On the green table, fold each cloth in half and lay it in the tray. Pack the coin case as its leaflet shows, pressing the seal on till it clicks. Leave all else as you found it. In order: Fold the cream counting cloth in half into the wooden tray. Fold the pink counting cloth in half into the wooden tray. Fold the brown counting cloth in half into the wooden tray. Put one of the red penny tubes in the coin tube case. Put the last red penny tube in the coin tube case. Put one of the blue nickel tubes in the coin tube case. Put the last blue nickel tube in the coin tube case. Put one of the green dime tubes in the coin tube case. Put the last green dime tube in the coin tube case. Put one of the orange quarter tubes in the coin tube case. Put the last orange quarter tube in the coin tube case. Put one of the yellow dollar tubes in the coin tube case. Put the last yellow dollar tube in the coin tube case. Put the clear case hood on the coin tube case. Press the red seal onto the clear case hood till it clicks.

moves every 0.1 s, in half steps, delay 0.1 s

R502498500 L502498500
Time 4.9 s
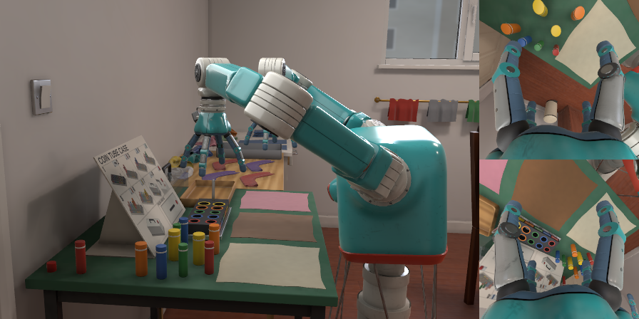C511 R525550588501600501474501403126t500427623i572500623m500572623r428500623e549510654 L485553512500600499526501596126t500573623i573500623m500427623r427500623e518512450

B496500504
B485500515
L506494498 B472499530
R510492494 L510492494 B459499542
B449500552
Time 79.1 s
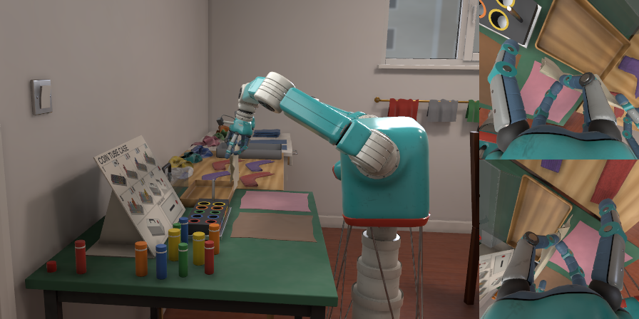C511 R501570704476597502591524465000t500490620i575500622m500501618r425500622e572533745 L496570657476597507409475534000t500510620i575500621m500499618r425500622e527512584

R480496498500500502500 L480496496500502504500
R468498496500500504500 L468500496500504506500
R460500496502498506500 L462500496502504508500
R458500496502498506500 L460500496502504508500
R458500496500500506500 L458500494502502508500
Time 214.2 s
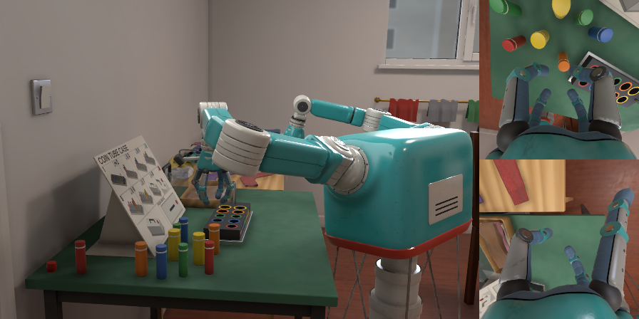C511 R551581706481597515557524422030t500478623i590500614m500522623r404500608e632543689 L484580535500600500410499543044t500529623i529500623m500471623r471500623e502534468

L491534406498490500500
L493534410498490500500e574528449
L495530424500492500500e568508461
L498522442e554492476
L500510468500498502500
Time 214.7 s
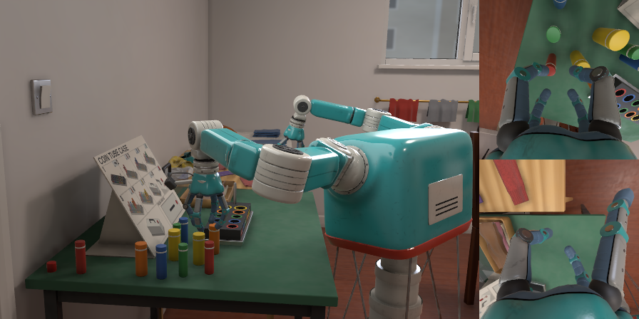C511 R551581706481597515557524422030t500478623i590500614m500522623r404500608e632543689 L482589513500600501407500536044t500529623i529500623m500471623r471500623e520543454

L500502490
hold
hold
hold
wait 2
L500498502
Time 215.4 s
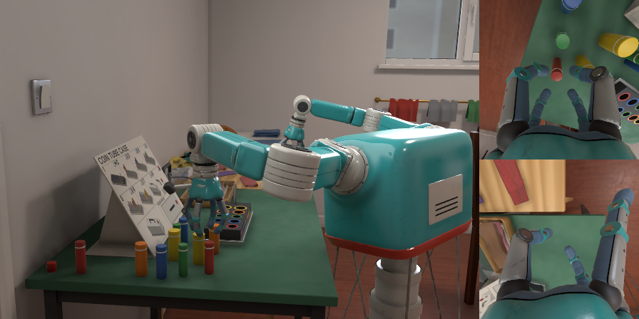C511 R551581706481597515557524422030t500478623i590500614m500522623r404500608e632543689 L482590510500600500406500535044t500529623i529500623m500471623r471500623e524542452

hold
hold
hold
L508504498
L514512498
L514520498
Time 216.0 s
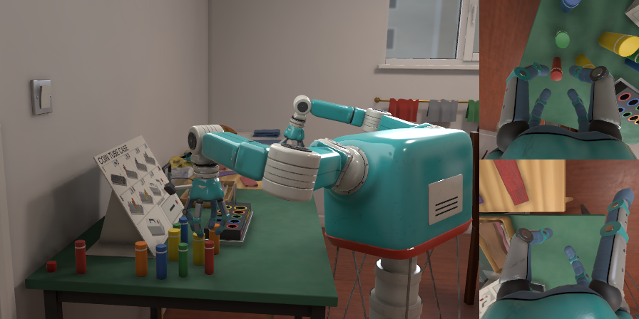C511 R551581706481597515557524422030t500478623i590500614m500522623r404500608e632543689 L482591510500600500406500535044t500529623i529500623m500471623r471500623e525542452

L510528498
L506534498498500498500
L502532500
L500526500e498506498
L502520498
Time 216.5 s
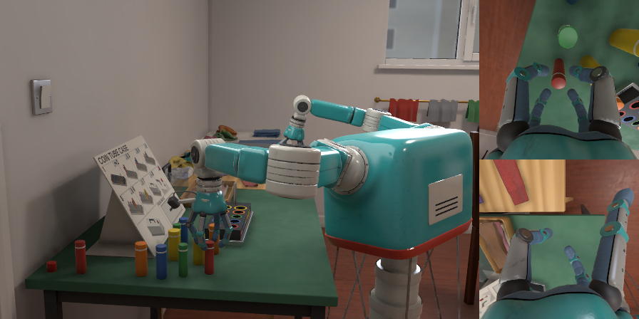C511 R551581706481597515557524422030t500478623i590500614m500522623r404500608e632543689 L484599510501600499406501535044t500529623i529500623m500471623r471500623e525542452

L502510498
hold
L500498500
hold
Lt500496500i496500500m500504500r503500500
Lt500495500i495500500r504500500
Lt500495500i495500500m500505500
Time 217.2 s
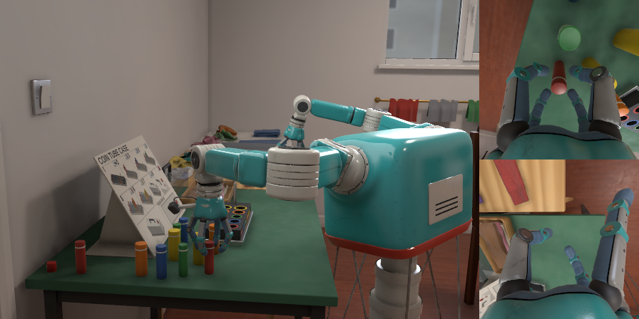C511 R551581706481597515557524422030t500478623i590500614m500522623r404500608e632543689 L484602510501600499406501535043t500528623i529500623m500472623r471500623e525542452

Lt500495500i495500500m500505500r504500500
Lt500495500i495500500m500504500r504500500
Lt500495500i495500500m500505500r504500500
Lt500495500i494500500m500505500r504500500
Lt500495500i494500500m500505500r504500500
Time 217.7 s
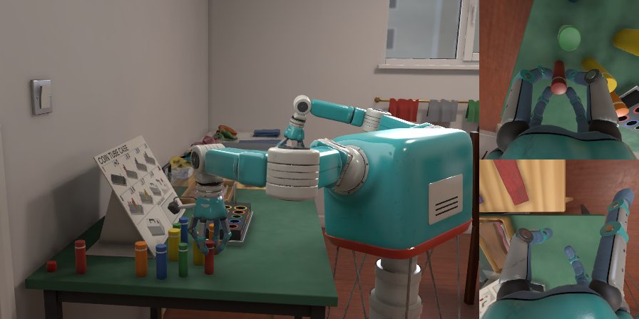C511 R551581706481597515557524422030t500478623i590500614m500522623r404500608e632543689 L484602510501600499406501535029t500520623i521500623m500478623r477500623e525542452

Lt500495500i494500500m500505500r504500500
Lt500497500i494500499m500505500r504500500
Lt500501500i499500499m500501500r504500500
Lm500500499r504500500
Lr502500500
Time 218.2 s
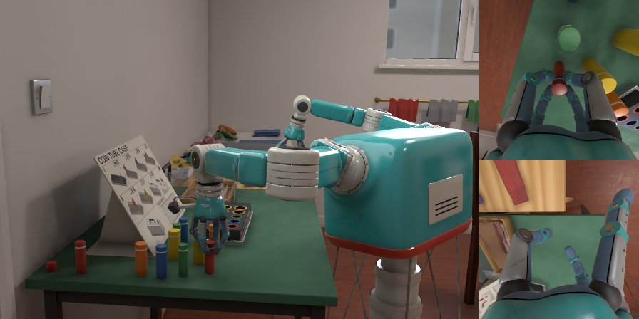C511 R551581706481597515557524422030t500478623i590500614m500522623r404500608e632543689 L484602510500600499406501535020t500516624i516500624m500483624r482500623e525542452

Lt500492497i489500496m500510496r508500497
Lt500487494i482500491m500517492r514500492
Lt500487494i481500491m500518492r515500492
Lr515500492
hold
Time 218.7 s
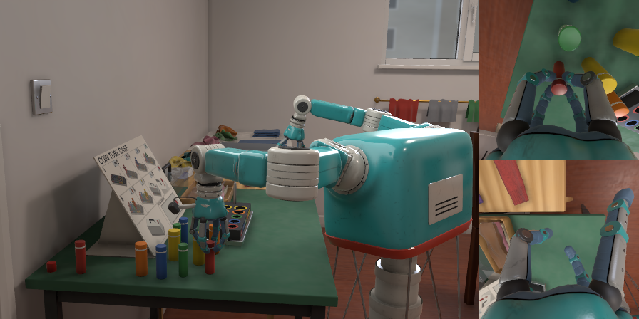C511 R551581706481597515557524422030t500478623i590500614m500522623r404500608e632543689 L484602510501600499406501535018t500515623i515500623m500484623r484500622e525543452

hold
L500478500m500517491
L502458500502500502500
L504436500502502502500
L506422504500504500500t500488494i482500490m500518491r515500492e494502502
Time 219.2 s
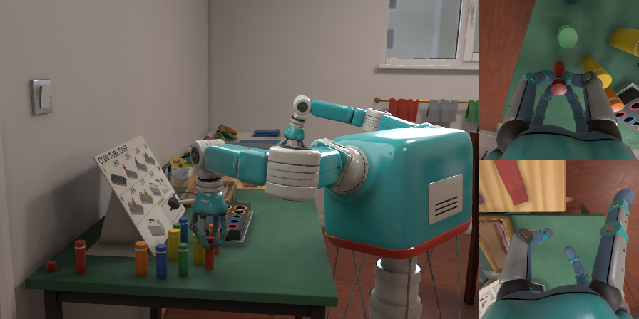C511 R551581706481597515557524422030t500478623i590500614m500522623r404500608e632543689 L484598510500600500406500535018t500515623i515500623m500484623r484500622e526542451

L508422514500508500500t500486493i479500488m500520489r517500490
L510432524500512500500t500485492i477500487m500522487r519500489
L510448540500516500500t500484491i476500486m500523486r520500488e466468520
L508462560500522500500
L505476576500526500500
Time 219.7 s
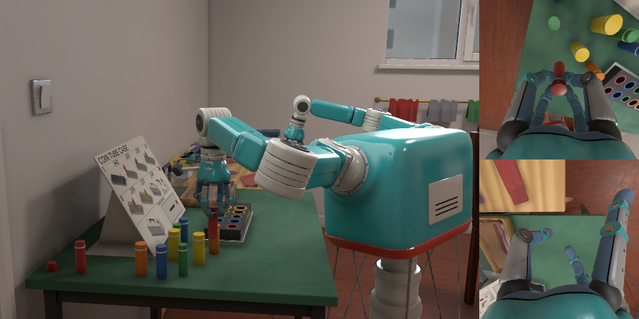C511 R551581706481597515557524422030t500478623i590500614m500522623r404500608e632543689 L486580516499600500410499543017t500515623i515500623m500485623r484500622e521539454

L501484584500526500500
L501490584500524500500
L503496582500522500500
L501502580502522500500
L499504580502522500500
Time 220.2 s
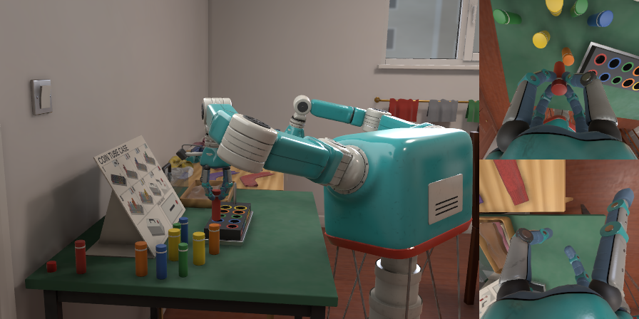C511 R551581706481597515557524422030t500478623i590500614m500522623r404500608e632543689 L486576538499600500422500563017t500515623i515500623m500485623r484500622e503531468

L499506576500522500500
L499510570500520500500
L499526562502516500500
L498540552502512500500
L498542540500508500500
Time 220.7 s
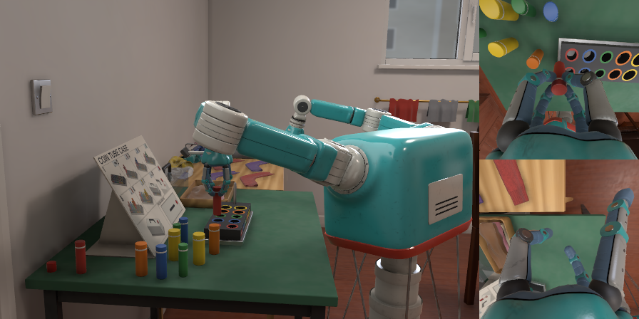C511 R551581706481597515557524422030t500478623i590500614m500522623r404500608e632543689 L486581558500600500436500576017t500515623i515500623m500485623r484500622e490526486

L500536528500506500500
L500520512
L500504502
Lm499523486r519500489
Li476500485m499523486
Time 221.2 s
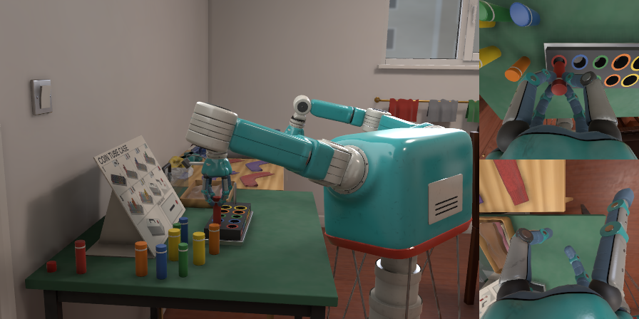C511 R551581706481597515557524422030t500478623i590500614m500522623r404500608e632543689 L485589565500600500439500579017t500515623i515500623m500485623r484500622e486527493

Lm499523486
L498498498m499523486
L494500500m498523486
L490502500m498523486
L494502500m498523486
L500502498m498523486
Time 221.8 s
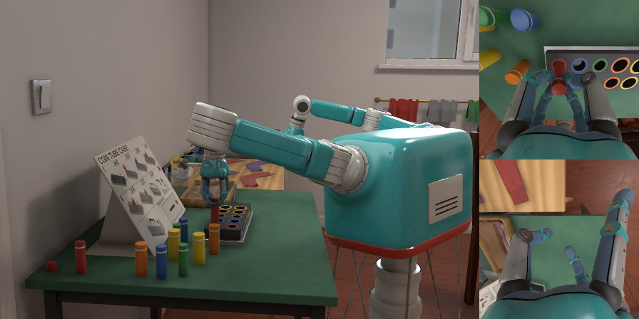C511 R551581706481597515557524422030t500478623i590500614m500522623r404500608e632543689 L483590565500600500439500579017t500515623i515500623m500485623r484500622e486527493

L502502498m498523485
L502504498m498523485
L502506498m498523486
L502506498m498523486
L502508500m498523486
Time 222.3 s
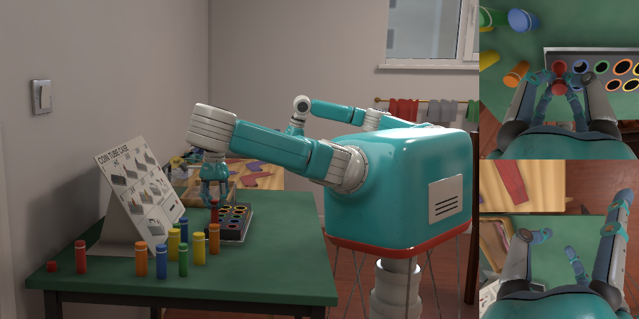C511 R551581706481597515557524422030t500478623i590500614m500522623r404500608e632543689 L483592565500600500439500579017t500515623i515500623m500485623r484500622e486528493

L502508500m498523486
L500508498m498523486
L500508498m498523486
L502508498m498523486
L502506500m498523486r519500490
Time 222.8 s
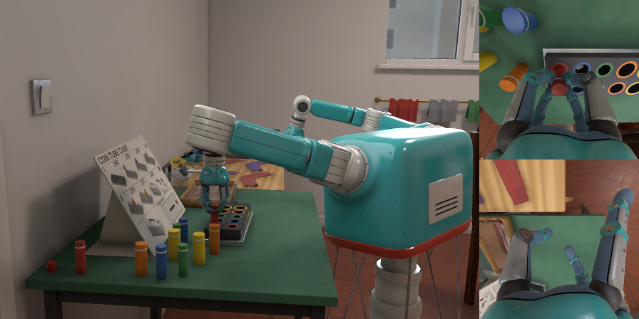C511 R551581706481597515557524422030t500478623i590500614m500522623r404500608e632543689 L483595565500600500439500579017t500515623i515500623m500485623r484500622e486529494

L500506500m498523486
L500508498m498523486e500498504
L502508498m498523486e500498502
L502506500m497523486e500498502
L502508498m497523486
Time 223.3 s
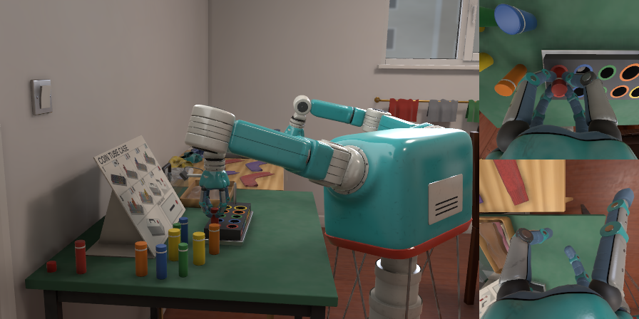C511 R551581706481597515557524422030t500478623i590500614m500522623r404500608e632543689 L483598565500600500439500579017t500515623i515500623m500485623r484500622e485529494

L500496498m497523486
L500496498m497523486
Lt499484491m497523486
Lt499484491m497523486
Lt499484491m497523486
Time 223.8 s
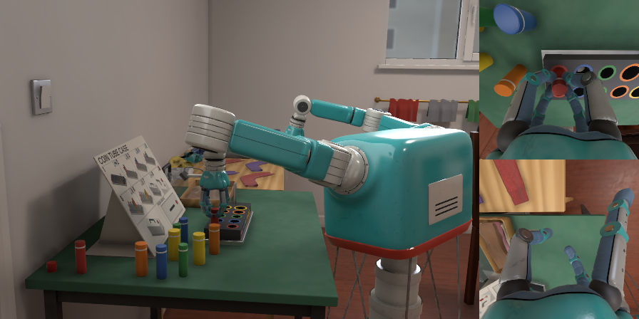C511 R551581706481597515557524422030t500478623i590500614m500522623r404500608e632543689 L483598565500600500439500579017t500515623i515500623m500485623r484500622e485528494

Lm497523486
Lt499488494i482500490m498518490r515500493
Lt500496498i493500497m499507497r505500498
Lt500501500i501500500m500499500r499500500
Lt500502500i502500500m500498500r498500500
Lt500503500i503500500m500497500r497500500
Lt500504500i504500500m500496500r496500500
Lt500507500i508500500m500493500r493500500
Li506500500m500495500r495500500
Lm500496500
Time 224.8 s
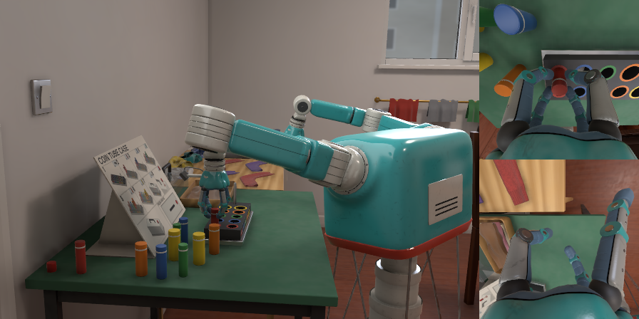C511 R551581706481597515557524422030t500478623i590500614m500522623r404500608e632543689 L483598565500600500439500579031t500522623i521500623m500478623r478500623e485528494

Li502500500
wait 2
L502474498t500503500i504500500m500497500r497500500
L500452496
L498448490500498500500i503500500r497500500
L492456478500496500500
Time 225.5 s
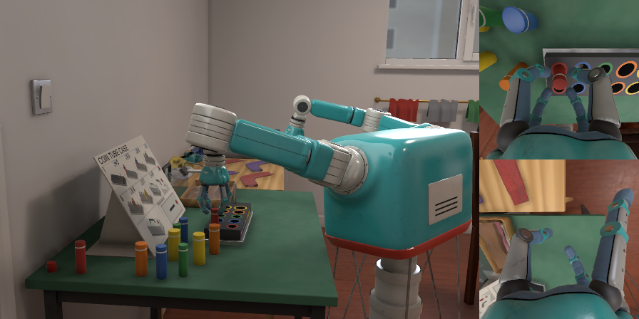C511 R551581706481597515557524422030t500478623i590500614m500522623r404500608e632543689 L483593565500600500439500579039t500527623i527500623m500474623r474500623e486528493

L480464454500494500500m500499500
L469468430500494500500
L463476410500494500500
L457482402500494500500
L455486406500492500500
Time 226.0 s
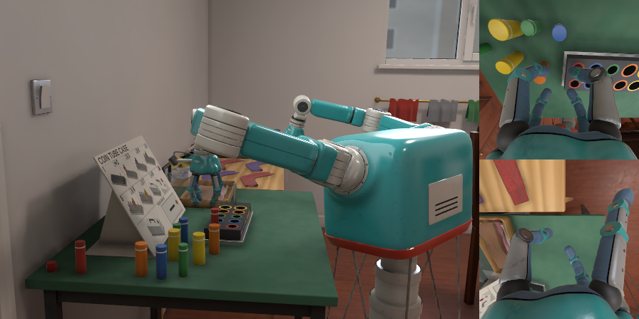C511 R551581706481597515557524422030t500478623i590500614m500522623r404500608e632543689 L477584550500600500435500576042t500527623i528500623m500472623r472500623e494528480

L455492414500492500500
L451496420500494502500
L447498426500494502500
L439500430498494500500
L433502433498492500500
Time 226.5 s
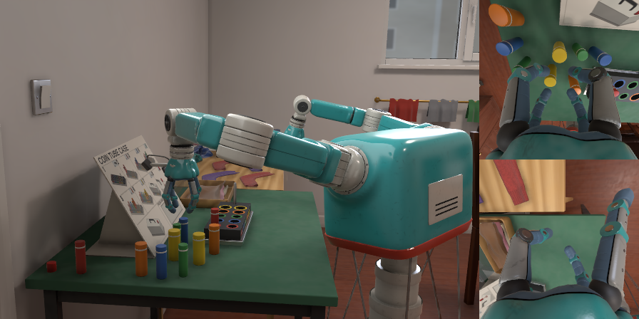C511 R551581706481597515557524422030t500478623i590500614m500522623r404500608e632543689 L464583527500600501430499572042t500527623i528500623m500472623r472500623e504531467

L429502435500492500500e500504498
L427502439500494502500e490506506
L426504451500494502500
L426506461500492502500
L428506473500492500500
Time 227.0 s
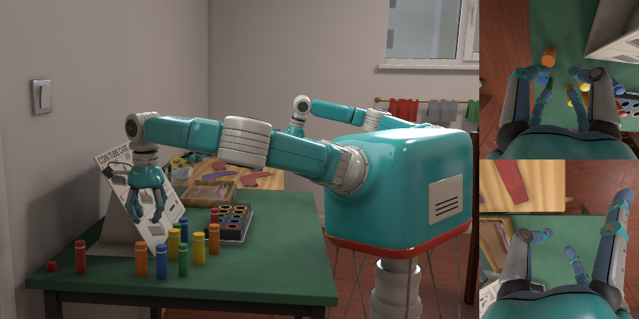C511 R551581706481597515557524422030t500478623i590500614m500522623r404500608e632543689 L445584511500600501426500567042t500527623i528500623m500472623r472500623e503531468

L428506485500494500500
L426510493498494502500
L422512501498492502500
L416516505500492502500
L414518509500494502500
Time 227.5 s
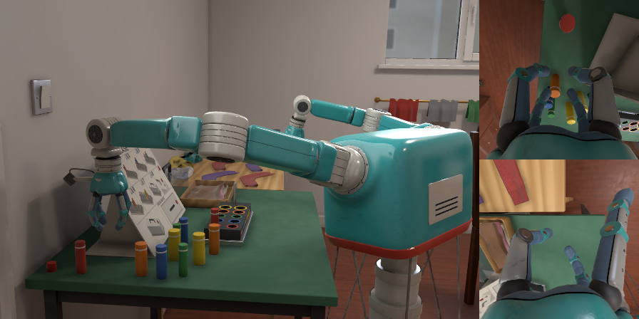C511 R551581706481597515557524422030t500478623i590500614m500522623r404500608e632543689 L424587507500600500421500562042t500527623i528500623m500472623r472500623e492531481

L426514511500494502500
L446510510
L472504504
L492498498500498500500
hold
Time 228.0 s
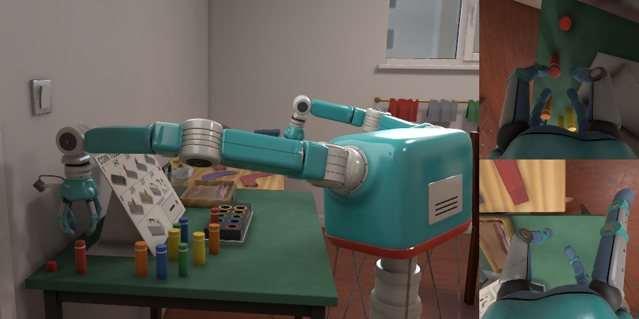C511 R551581707481597515557524422030t500478623i590500614m500522623r404500608e632543689 L408591510500600500419500559042t500527623i528500623m500472623r472500623e480538503

L500496498
hold
hold
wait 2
L502496498
hold
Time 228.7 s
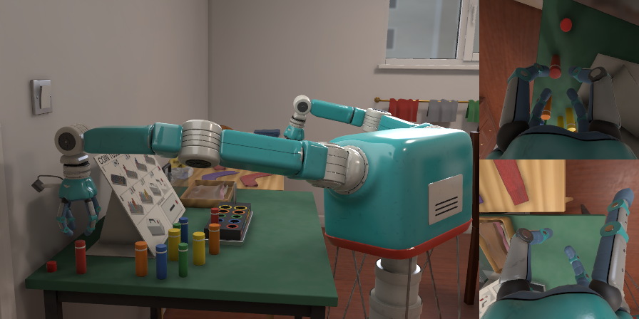C511 R551581706481597515557524422030t500478623i590500614m500522623r404500608e632543689 L407591509500600500419500558042t500527623i528500623m500472623r472500623e479538504

hold
hold
L502504494
L504512488
L504520488500500502500
L502526492
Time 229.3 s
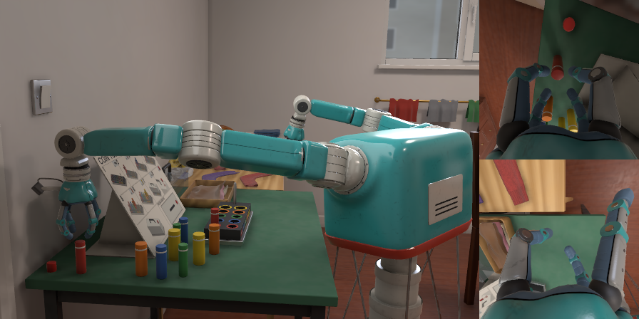C511 R551581706481597515557524422030t500478623i590500614m500522623r404500608e632543689 L408592508500600500419500558042t500527623i528500623m500472623r472500623e480539503

L502530496
L502532496
L500526498
L502518498
L502508500
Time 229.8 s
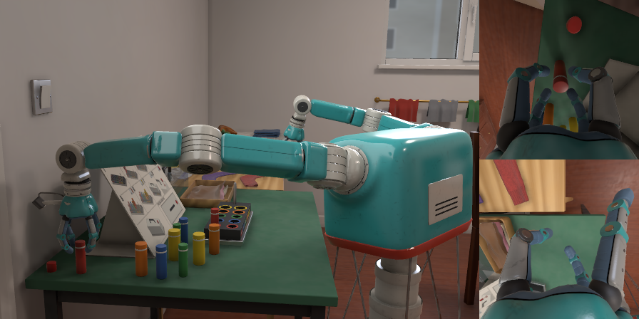C511 R551581706481597515557524422030t500478623i590500614m500522623r404500608e632543689 L408601507499600500419499558042t500527623i528500623m500472623r472500623e480541501

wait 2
Lt500496500i495500500m500504500r504500500
Lt500495500i494500500m500505500r505500500
Lt500495500
Lt500495500i494500500m500505500r505500500
Lt500495500i494500500m500505500r505500500
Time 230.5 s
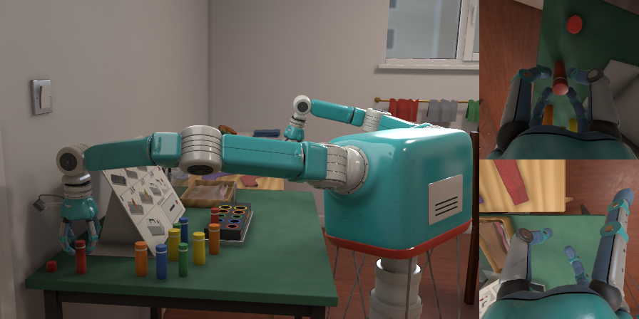C511 R551581706481597515557524422030t500478623i590500614m500522623r404500608e632543689 L408602507499600500419499558033t500523623i523500624m500476623r476500623e480541500

Lt500495500i494500500m500505500r505500500
Lt500495500i494500500m500505500r505500500
Lt500495500i494500500m500505500r505500500
Lt500495500i494500499m500505500r505500500
Lt500498499i497500498m500501499r502500499
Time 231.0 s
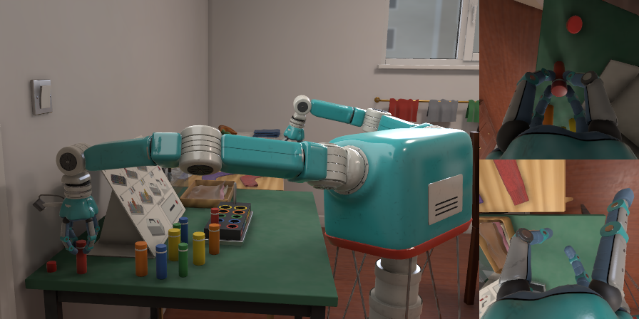C511 R551581706481597515557524422030t500478623i590500614m500522623r404500608e632543689 L408602507499600500419499558022t500517623i517500624m500482623r482500623e480541500

L500498498t500493496i489500494m500510495r510500495
Lt500487493i480500489m500518490r518500490
Lt500483490i476500485m500523486r523500486
Lt500484491m500522487r522500487
Li477500486
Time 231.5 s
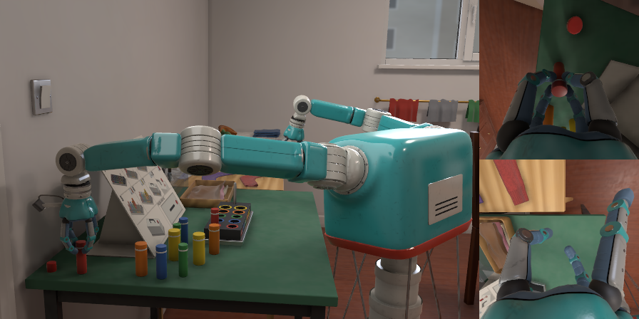C511 R551581706481597515557524422030t500478623i590500614m500522623r404500608e632543689 L408602507499600500419499558017t500515623i515500623m500484623r484500623e480542501

Lm500521488
hold
L502492500
L502474498
L502450498
L508424498500502498500e508468504
L518408498500504498500e512458492
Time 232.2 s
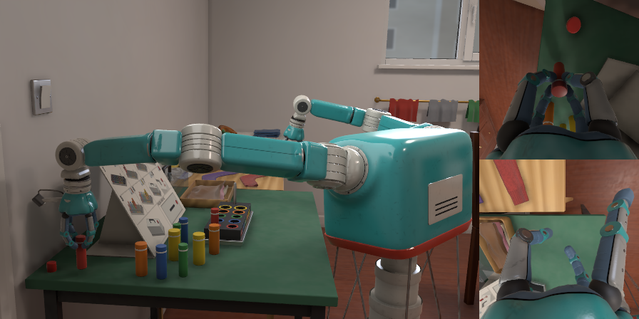C511 R551581706481597515557524422030t500478623i590500614m500522623r404500608e632543689 L408597507499600500419499558017t500515623i514500623m500484622r484500623e480540501

L536414498500506500500e528452458
L556432496500506500500
L576452497500506500500
L590464505500506500500
L598474511500506500500
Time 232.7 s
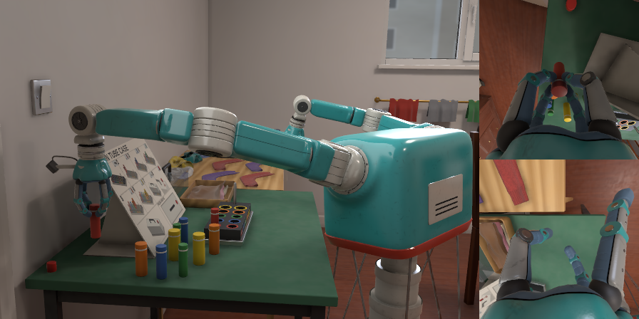C511 R551581706481597515557524422030t500478623i590500614m500522623r404500608e632543689 L417579507500600500421500562017t500515623i514500623m500484622r484500623e489529487

L602480517500506498500
L596488525500506498500
L586494533500506498500
L580498541500508498500
L578498549502508498500
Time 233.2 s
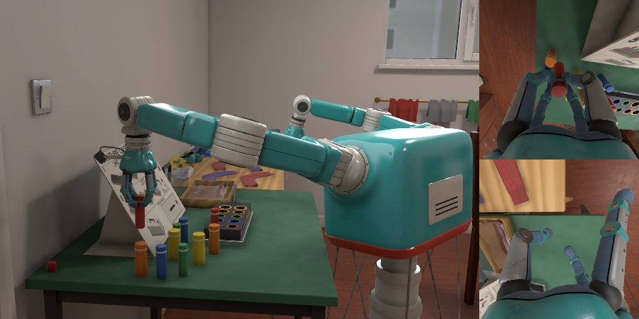C511 R551581706481597515557524422030t500478623i590500614m500522623r404500608e632543689 L444575513500600499425500566017t500515623i514500623m500484622r484500623e502531470

L578498557502506498500
L579496563500506498500
L577496567500506500500
L573498567500506500500
L573498565500506498500
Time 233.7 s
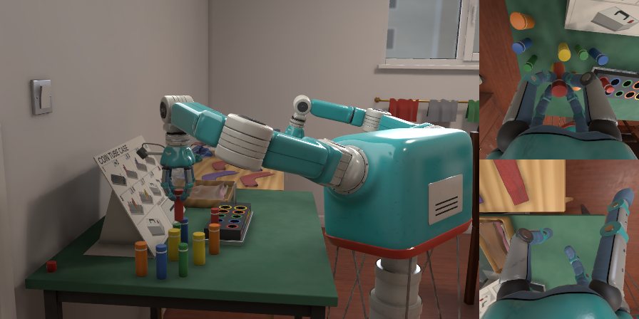C511 R551581706481597515557524422030t500478623i590500614m500522623r404500608e632543689 L465575529500600500429500571017t500515623i514500623m500484622r484500623e503531468

L573498563500506498500
L573500565502506498500
L573502567502506500500
L567506567500506500500
L559512568500506500500
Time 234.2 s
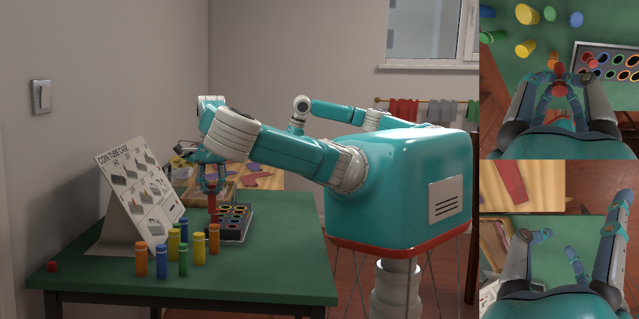C511 R551581706481597515557524422030t500478623i590500614m500522623r404500608e632543689 L485576547500600500433500575017t500515623i514500623m500484622r484500623e497528476

L547528568500506498500e465480564
L537544562500506498500
L520548538
L508546510
L500526498
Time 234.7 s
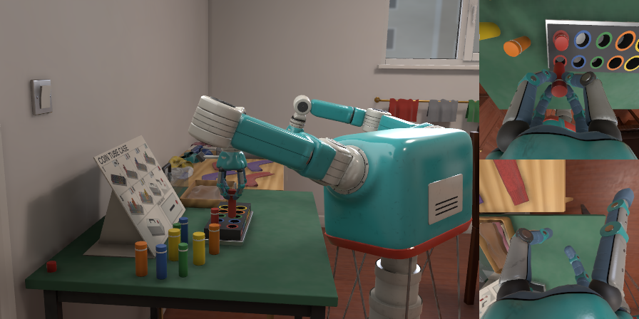C511 R551581707481597515557524422030t500478623i590500614m500522623r404500608e632543689 L496585563500600499437501578017t500515623i514500623m500484622r484500623e488525492

hold
hold
L502496498
L502498498
L500500500
L498504500
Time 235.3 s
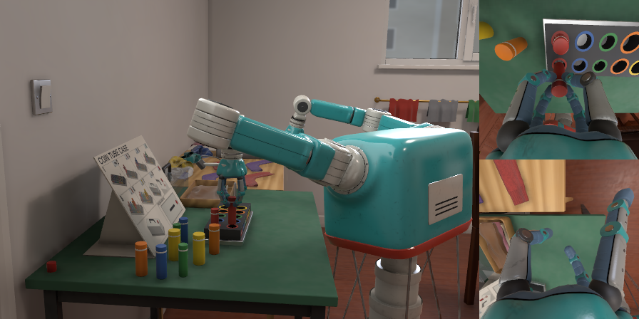C511 R551581706481597515557524422030t500478623i590500614m500522623r404500608e632543689 L496589563500600500437501578017t500515623i514500623m500484622r484500623e487525492

L498504500
L500504498
L502504498
L502504498
L500504500
